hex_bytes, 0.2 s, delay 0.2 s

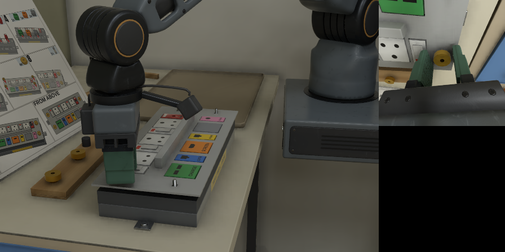R -99 307 657, 1 100 0, 3 0 -100, 34. Base. Camera 381, 0 35 94, 100 1 0

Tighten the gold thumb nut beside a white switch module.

8008037FB8018036DDFC3800800800
